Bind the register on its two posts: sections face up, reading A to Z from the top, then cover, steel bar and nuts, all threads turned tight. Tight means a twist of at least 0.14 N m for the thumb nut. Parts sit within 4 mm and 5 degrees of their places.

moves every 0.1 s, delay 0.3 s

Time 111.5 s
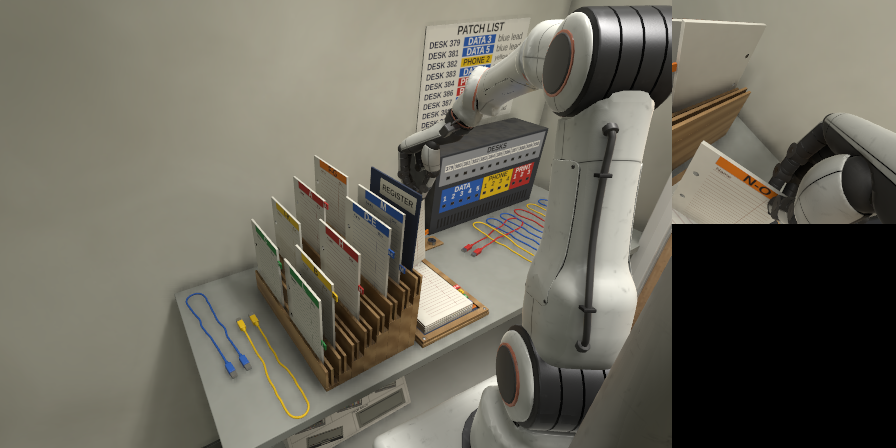C532 R549615473503600498431504572000t521555676i533576677m509576677r486561579l469559572e567520355

R502503500494501505500t500499500i500501500m500501500
R504506501488501509500t500499500i500502500m500502500
R505510503483502514500t500499499m500502499
R507512504479503518500t500498500i500503500m500503500
R508514504477503520500t501497500
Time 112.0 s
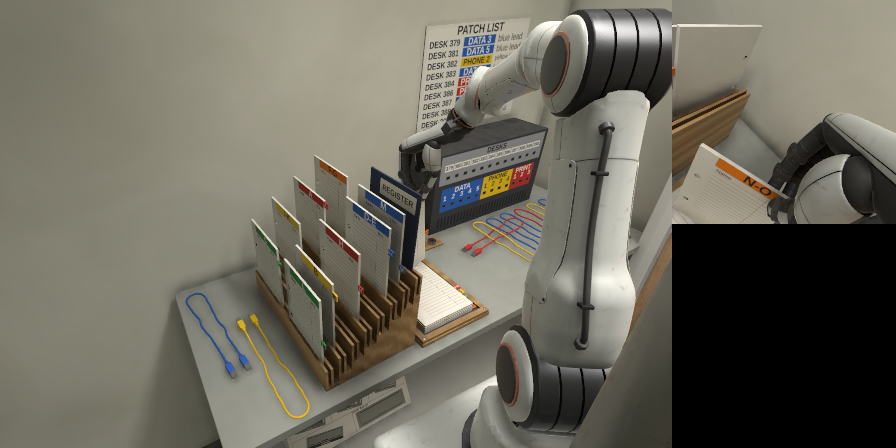C532 R549616472498600491431505572003t521553677i534577677m509577677r486561579l469559572e567520358

R507516503477503521500i500502500m500503500r500499502l500499502
R506518502478504521500t500499500i500501500m500502500
R507520502478504522500r500499502l500499502
R507522501479504522500r500500502
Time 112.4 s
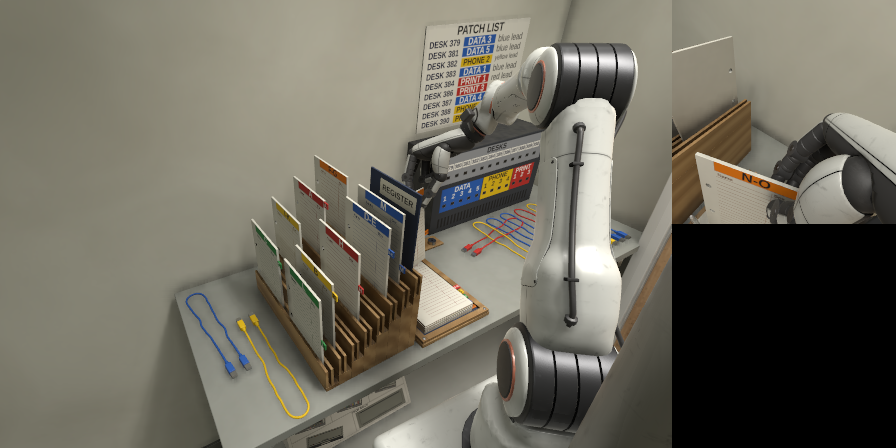C532 R550621473473588462431510572009t521551676i534580677m509581677r486561579l469559572e574531377

R506525500478504522500r500500501l501500501
R505526499478503522500
R505526499480503522500t500503500i500499501m500499501r500498511l501497510
R504523498483503518500t500505500i500497501m500497501l501497510
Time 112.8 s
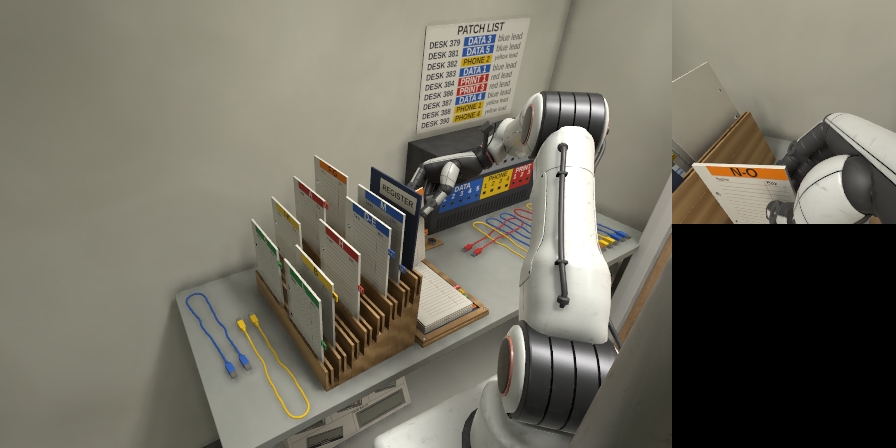C532 R551628473447559439432513572010t521550676i534581677m509582677r486559582l468558575e583549396

R502516498487502513500i500495500m500496500
R501507498493501507500t500504500i500493499m500495500
R500502498t500499500i500498499m500495500
Rm500498500
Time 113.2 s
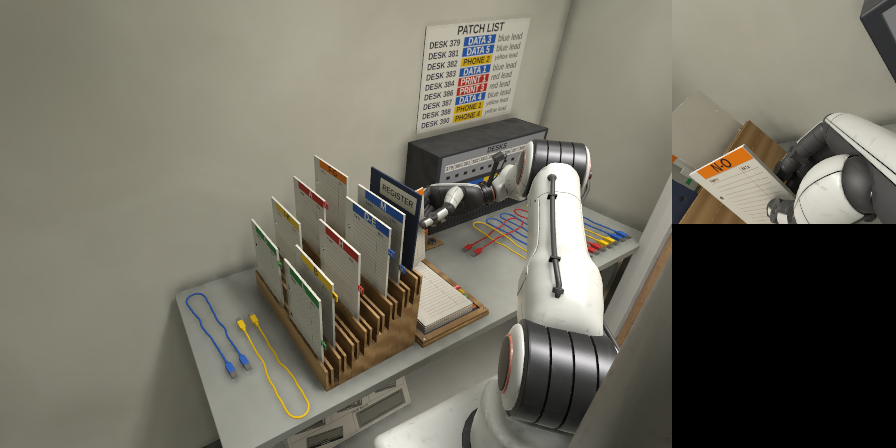C532 R552637472433523429431514571005t521554676i534579679m509580678r486557593l470555584e590572407

R499497499t501512496i498495498m500497497r500500499l501501498
R502494499498501498500t503524492i498490497m499493495r500500496l501501496
R506491497495502495500t504530488i497486495m499489494r500500496
R511494494489504490500t504528489m499487494r500500496l501501496
